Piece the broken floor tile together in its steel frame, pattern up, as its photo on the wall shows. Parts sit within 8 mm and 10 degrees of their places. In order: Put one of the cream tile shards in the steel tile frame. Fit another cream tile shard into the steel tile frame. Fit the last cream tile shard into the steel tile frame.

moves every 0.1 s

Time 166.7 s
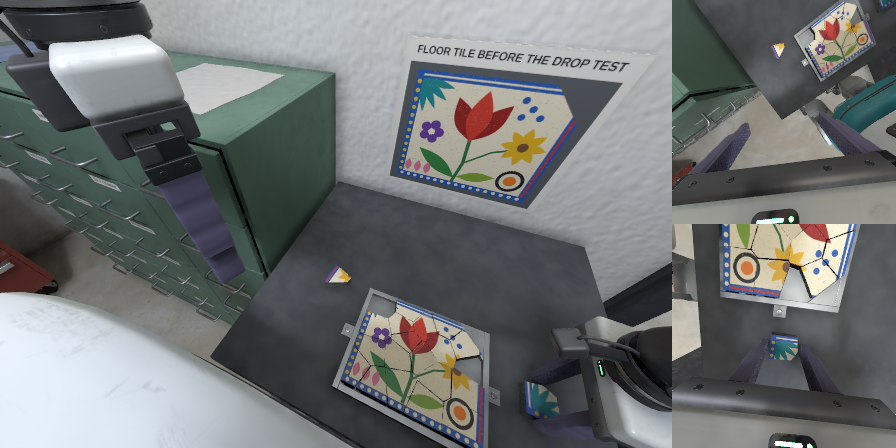C547 R582620266500600501542499591051e629546208 L464551295500600500564500423128e390488281

R500500500500500500460
R500500500500500500490
R500499500500500500490
R500494500500500500490
R499487501500501500500
R497479502500503500500
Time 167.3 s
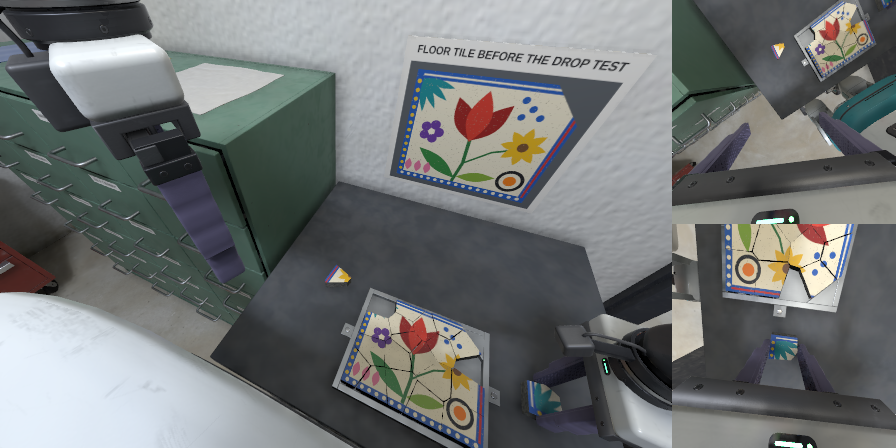C547 R582617266500600500543499590050e630546208 L464551295500600500564500423128e390489281

R492475505500507500500
R479482515500518500500
R465493525499529500500
R453498533500536500500e481506562
R446499537501539500500e473505565
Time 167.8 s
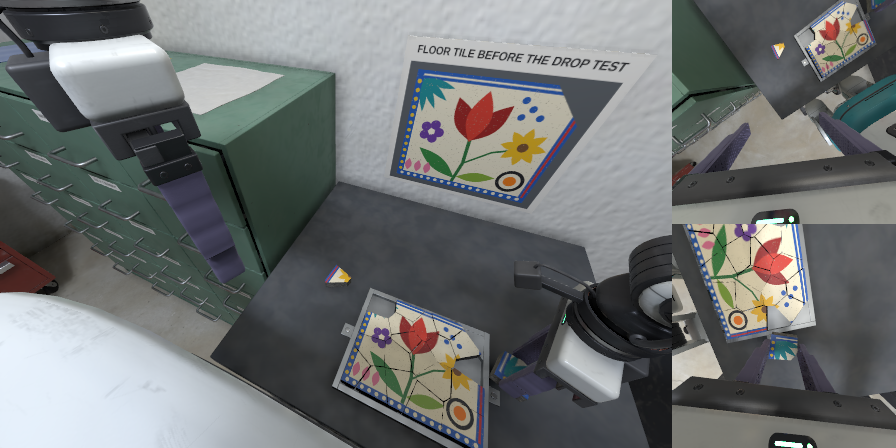C547 R567610276500600500575500566050e624546228 L464551295500600500564500423128e390488281

R444500538501541500500e465505564
R444500538501541501500
R444500538501541501500
R445499538501541501500
R450500535501539500500
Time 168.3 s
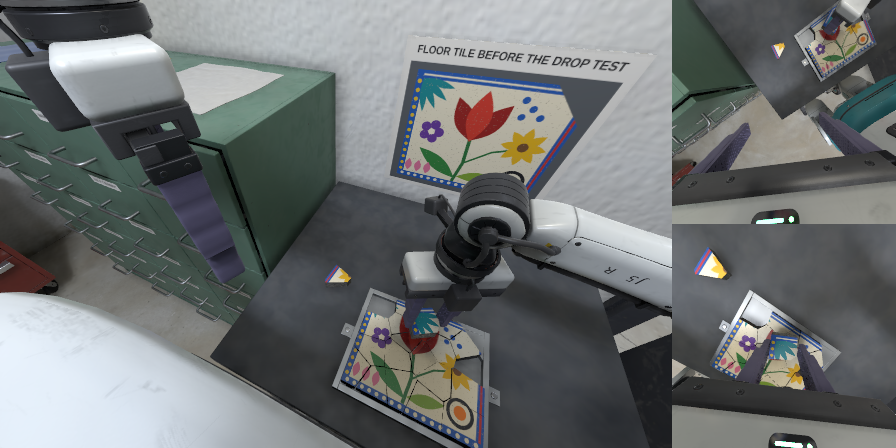C547 R537610297500600499600500495050e601549259 L464551295500600500564500423128e390488281

R457501530501535500500
R472504520502524501500
R487506510502512501500
R497505504501505501500
hold
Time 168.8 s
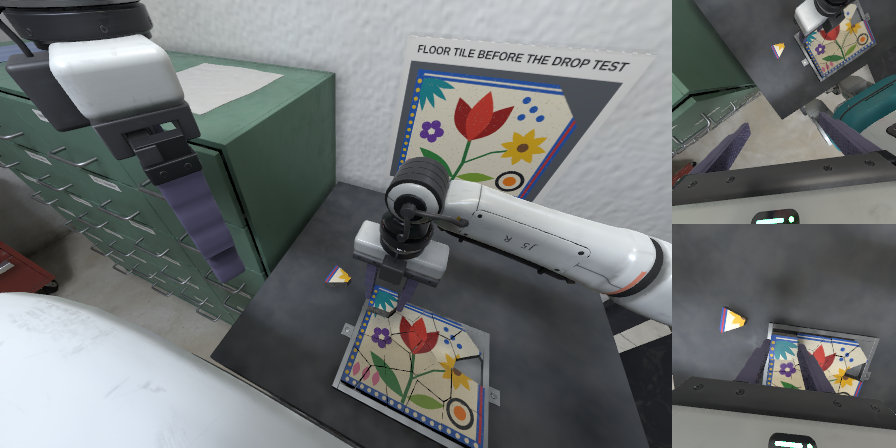C547 R523612306500600500591500458050e588550268 L464551295500600500564500423128e390488281

hold
hold
hold
R501501501
R501502502
R501504502
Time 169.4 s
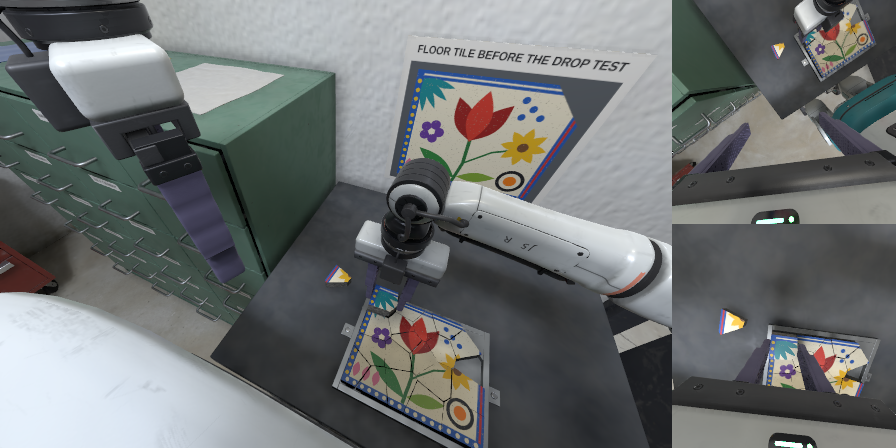C547 R524613306500600500591500458050e588551267 L464551295500600500564500423128e390488281

R500505500
R500505499
R500504499
R500504499
R500504499
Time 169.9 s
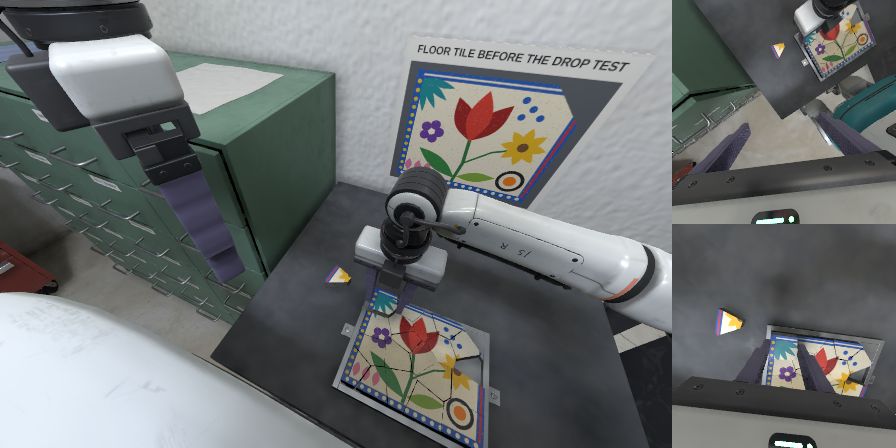C547 R524615306500600500591500458050e588552267 L464551295500600500564500423128e390488281

R500504500
R500504500
R499504500
R500503500
R500501500
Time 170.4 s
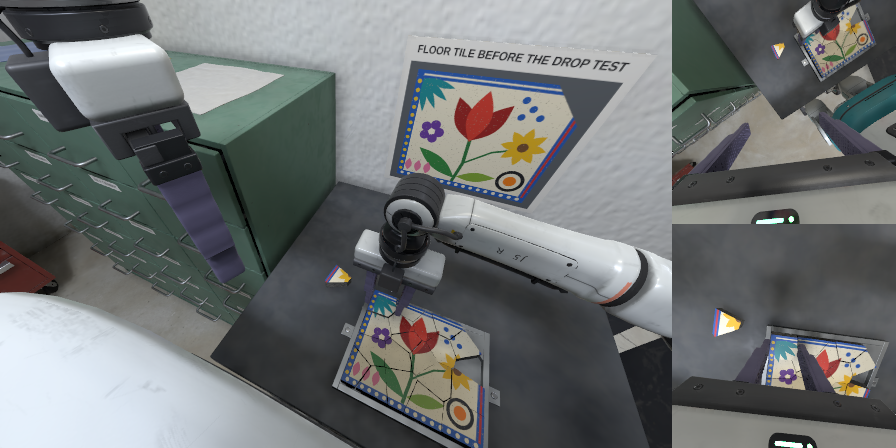C547 R524617306500600500591500458050e588553267 L464551295500600500564500423128e390488281

hold
hold
R500500500500500500514
R500500500500500500508
hold
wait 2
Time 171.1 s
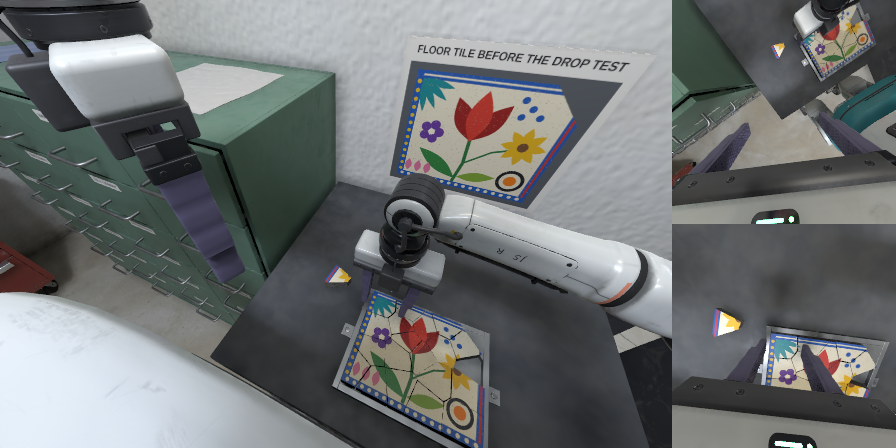C547 R524618306500600500591500458064e588553267 L464551295500600500564500423128e390489281

hold
hold
hold
R500497500
R500492500
R498490501499503500500
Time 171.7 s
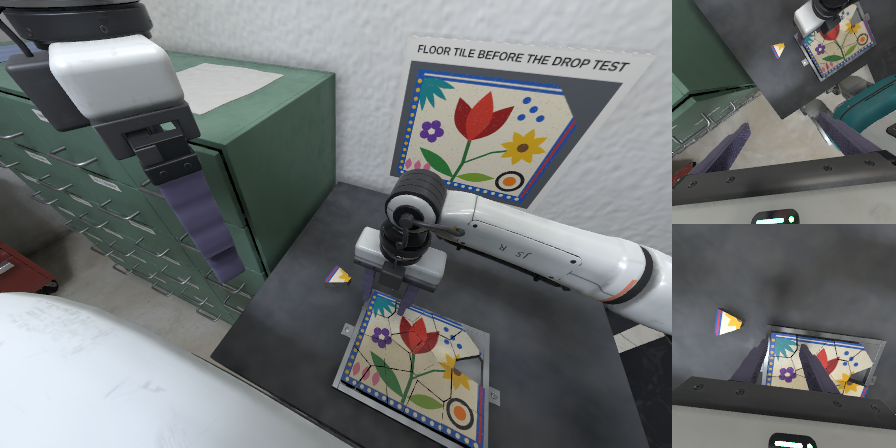C547 R524615306500600500591500458058e588552267 L464551295500600500564500423128e390489281

R495491504499508500500
R487494511499518501500
R478498519497531502500
R470500526496541503500
R465500529497545504500
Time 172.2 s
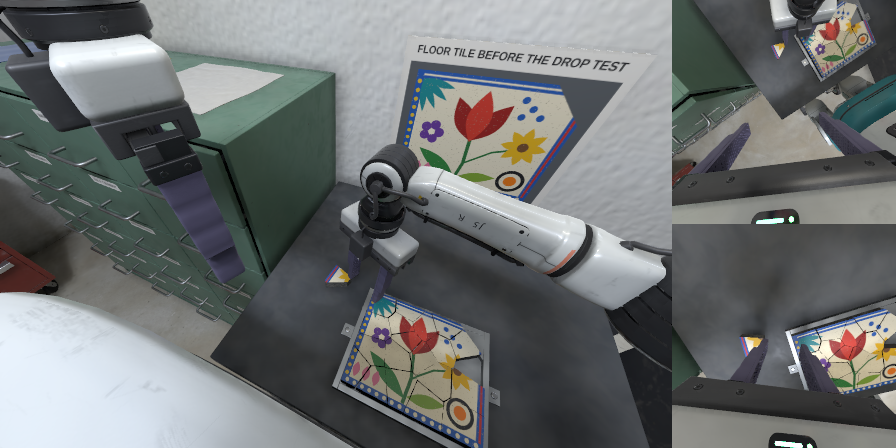C547 R513613315495600496557499418058e578552272 L464551295500600500564500423128e390488281

R466500528499544504500
R470500526500541504500
R478502519500532503500
R488505511501519502500
R495505505501508501500
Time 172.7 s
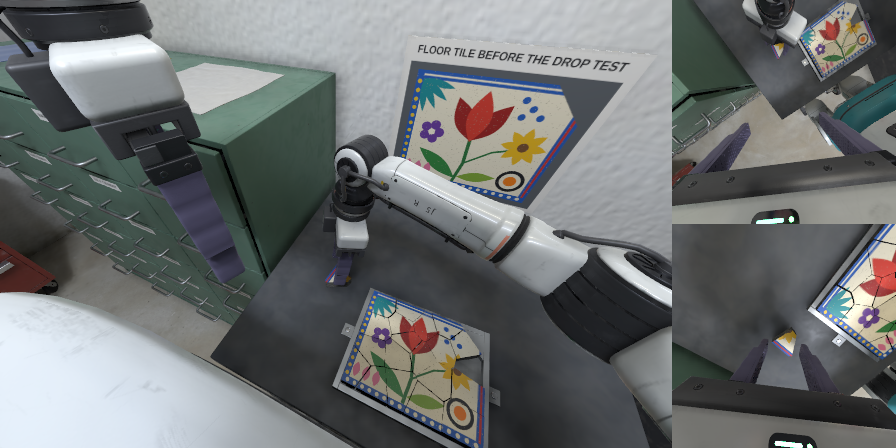C547 R501615325489599499503499400058e564553275 L464551295500600500564500423128e390488281

R499503502
hold
hold
hold
R500505500
R500510500
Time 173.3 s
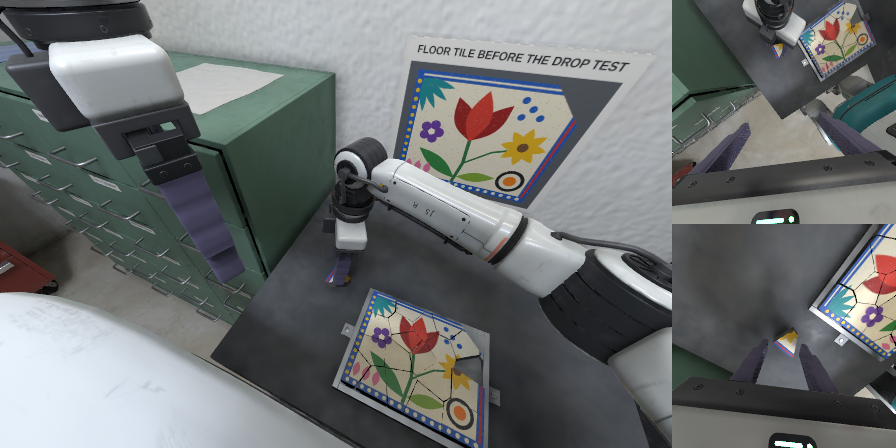C547 R501616326488599500503500400058e564554275 L464551295500600500564500423128e390489281

R500512500
R500511500
R500506500
R500502500
hold
hold
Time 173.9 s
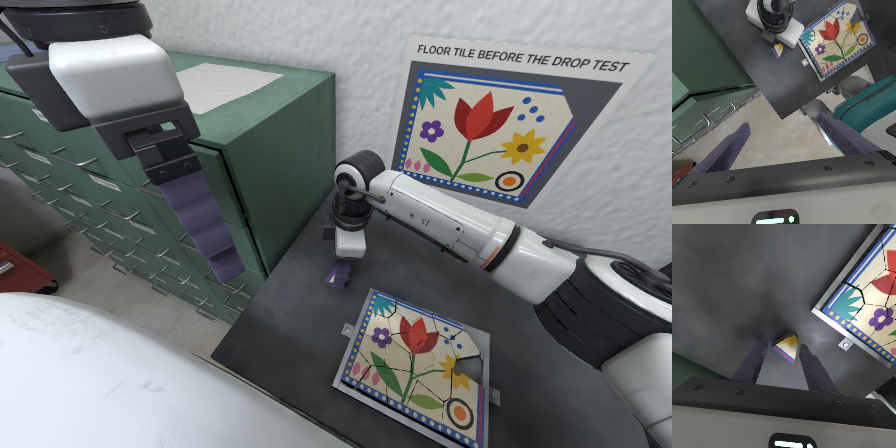C547 R501620325488599500503500400058e563556274 L464551295500600500564500423128e390489281

R500500500500500501460
R500500500500500501460
R500500500500500500460
R500500500500500500460
R500500500500500500490
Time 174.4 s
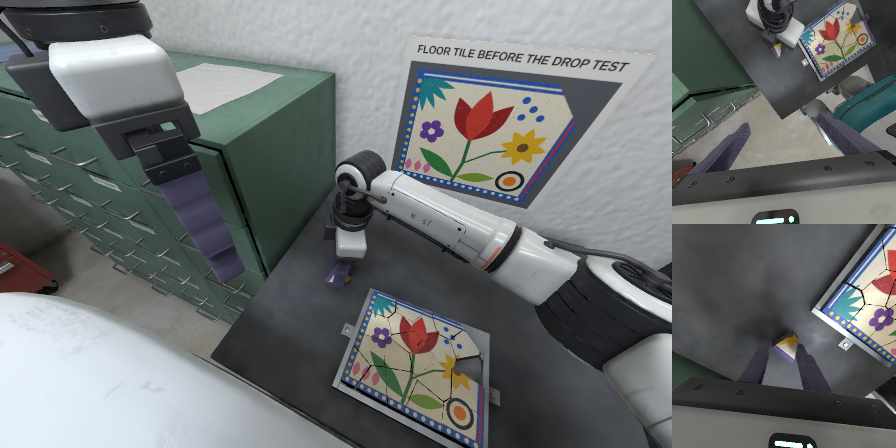C547 R501620325488599500503500400045e564556274 L464551295500600500564500423128e390489281

R500500500500500500490
R500497500500500500490
R500492500
R501484499500499500500
R502476498500497500500
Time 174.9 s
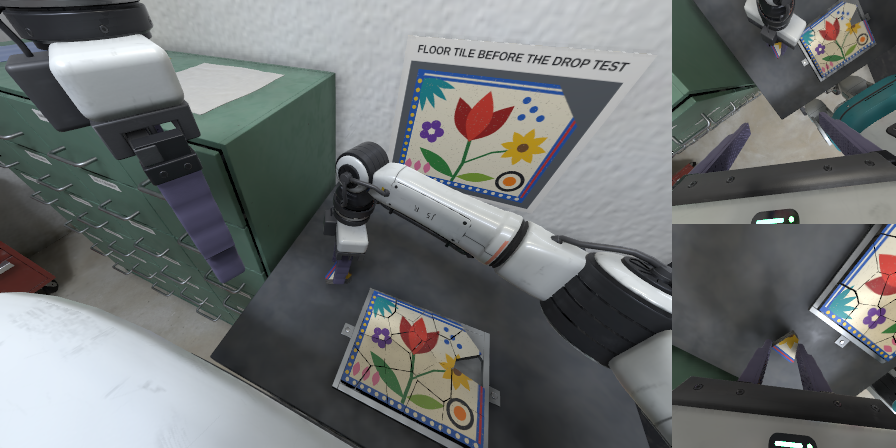C547 R501615325488599500504500400045e564554274 L464551295500600500564500423128e390489281

R507477495500487500500
R514487488500473500500
R522495481500462500500
R528499477500456500500
R530500474499453499500
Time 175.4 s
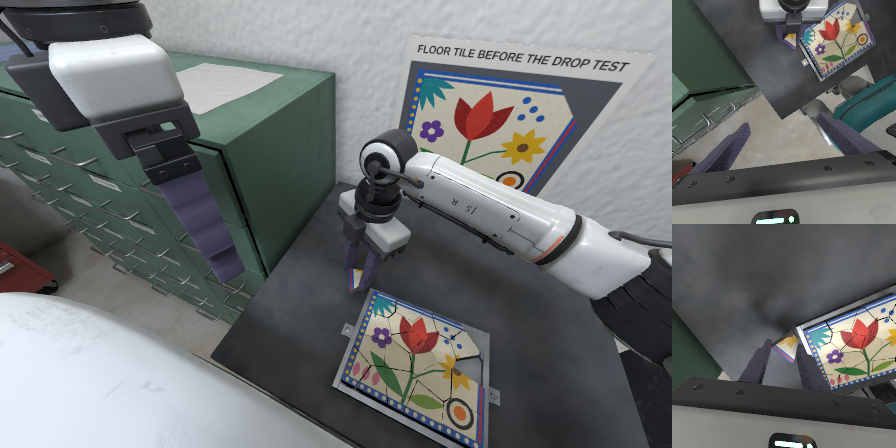C547 R512610316490599493561501421045e574551273 L464551295500600500564500423128e390489281

R530500474499452499500
R530500474499452500500
R531500474499452500500
R531500473499451500500
R530500474500451500500
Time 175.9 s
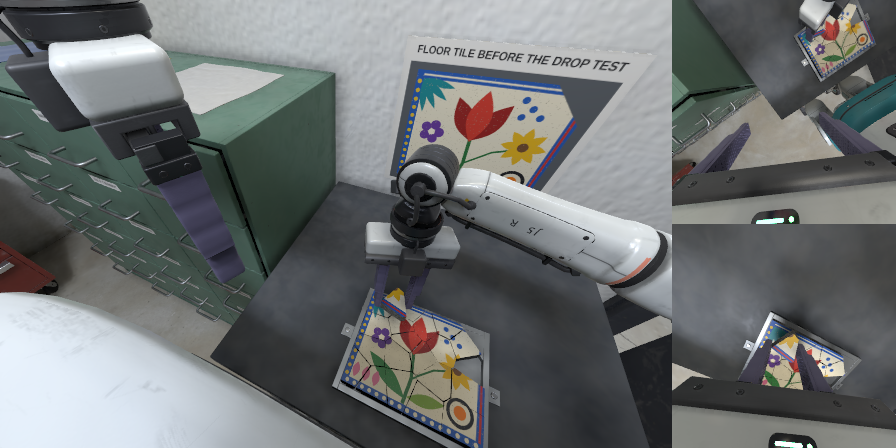C547 R528610302500599488600500501045e588550268 L464551295500600500564500423128e390489281

R531500474500452499500e527489486
R531499474499452499500e527485485
R530499474499452500500
R530500474499452500500
R531500474499451500500
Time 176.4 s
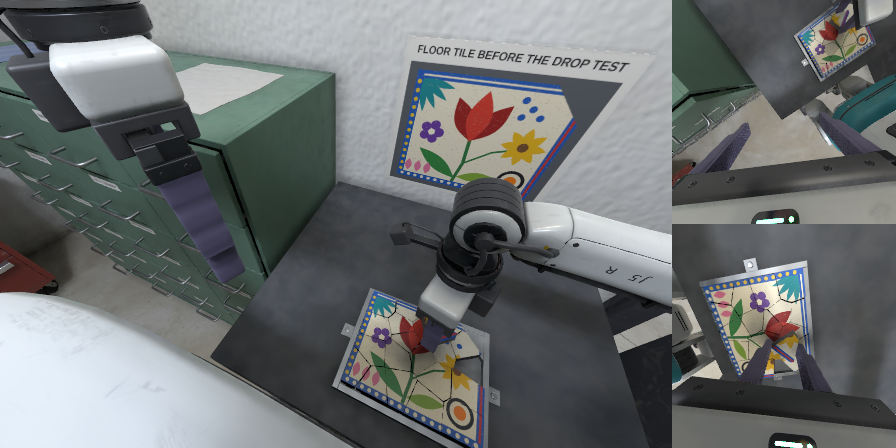C547 R545610288509599494560500580045e604545258 L464551295500600500564500423128e390489281

R531500474499451499500
R528500475499454499500
R525500479499457499500
R519502484499467500500
R510505491499481500500
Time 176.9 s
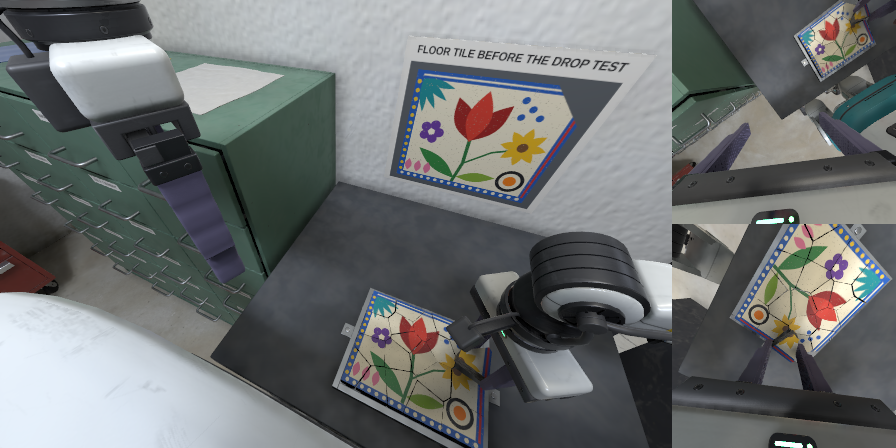C547 R558611277512599502489500599045e617543243 L464551295500600500564500423128e390489281

R504506496499491500500
hold
hold
hold
R501500500
R502502500
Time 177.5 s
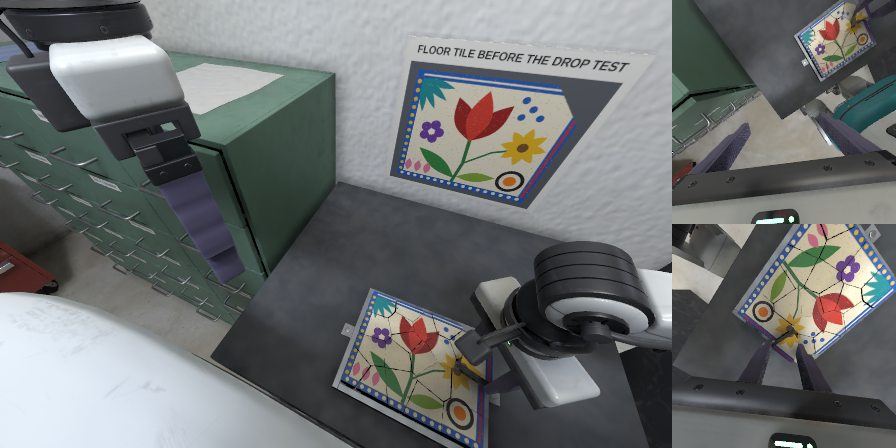C547 R559612276512599502484500599045e618543241 L464551295500600500564500423128e390489281

R503503500
R502504500
R500505500
R498505500
R497505500501500500500
